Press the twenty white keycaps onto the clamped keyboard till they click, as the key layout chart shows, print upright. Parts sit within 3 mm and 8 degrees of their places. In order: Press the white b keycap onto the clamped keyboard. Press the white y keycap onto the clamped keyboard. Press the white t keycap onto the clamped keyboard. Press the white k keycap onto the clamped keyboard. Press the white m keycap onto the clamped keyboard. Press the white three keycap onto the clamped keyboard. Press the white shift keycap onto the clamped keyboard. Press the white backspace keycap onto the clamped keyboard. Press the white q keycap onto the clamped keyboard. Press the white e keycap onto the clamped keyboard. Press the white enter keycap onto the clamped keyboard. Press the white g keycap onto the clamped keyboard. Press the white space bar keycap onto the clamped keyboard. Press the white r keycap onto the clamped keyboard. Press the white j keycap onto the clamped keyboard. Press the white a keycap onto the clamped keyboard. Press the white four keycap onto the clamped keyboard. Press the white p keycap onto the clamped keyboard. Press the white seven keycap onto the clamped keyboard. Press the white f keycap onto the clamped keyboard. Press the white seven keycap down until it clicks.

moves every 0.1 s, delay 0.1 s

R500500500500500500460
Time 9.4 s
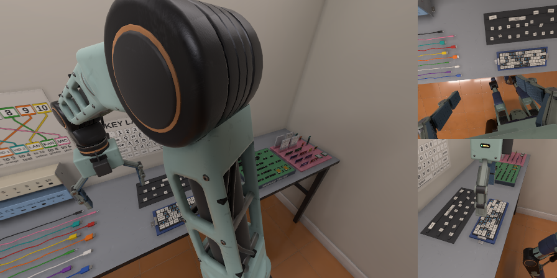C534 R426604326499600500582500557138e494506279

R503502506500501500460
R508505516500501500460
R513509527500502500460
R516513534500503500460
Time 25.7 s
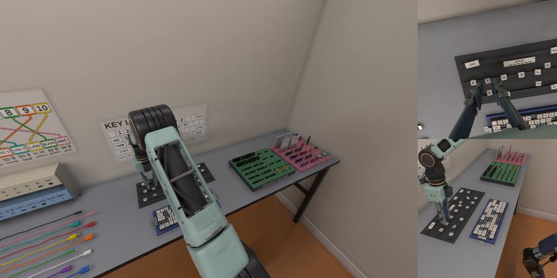C534 R422662387500600500586500552025e466545327

R501508501500502500500
R502514501500504500500
R501515501
R500512500
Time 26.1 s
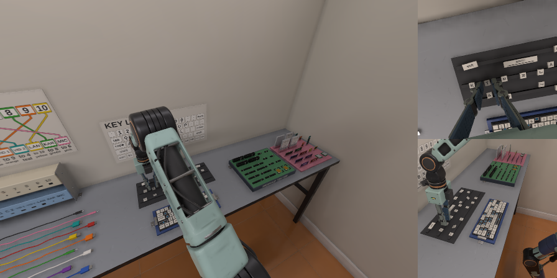C534 R423666387500600500587500549025e465546328

R500506500
R500502500
R500501500500500500486
hold
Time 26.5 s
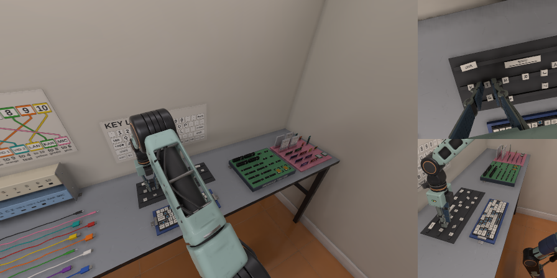C534 R423668387500600500587500549025e464548329

hold
hold
R500499500
R500491500500500500494
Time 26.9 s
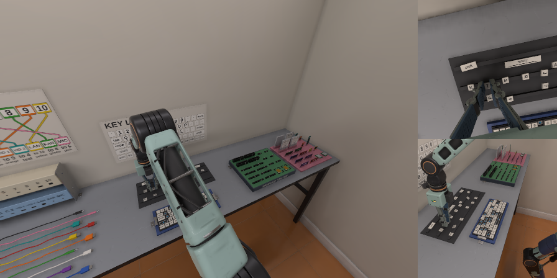C534 R423669387500600500587500549015e464548329

R502484499
R512483492500501500500
R525487483
R536489477500501500500
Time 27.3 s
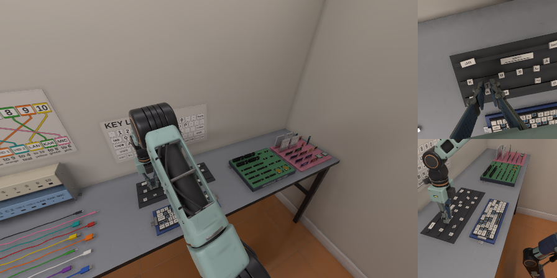C534 R426663384500600500588500548015e467544327

R542491472499502500500
R544495470499502500500
R545500470499502499500
R545505470499502499500
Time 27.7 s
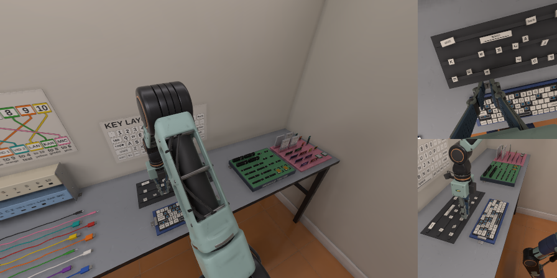C534 R445660372499600500589501546015e476530320

R543507472499502499500
R536509476
R527509482
R514506490500501499500
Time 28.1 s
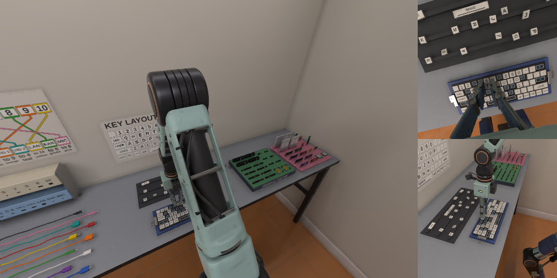C534 R462663361500600500590500544015e484523316

R504502497
hold
hold
R499504500
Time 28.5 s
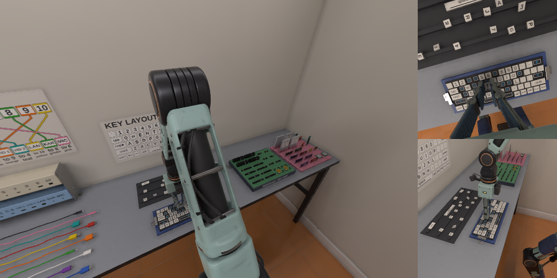C534 R464664360501600500590499543015e485522315

R498509501
R498508501
R500503500500500500510
R500500500500500501505
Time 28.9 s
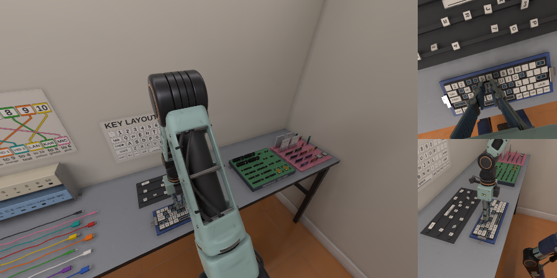C534 R464667360501600500590499543015e484524317

hold
hold
hold
R500497500
R500494500500500500488
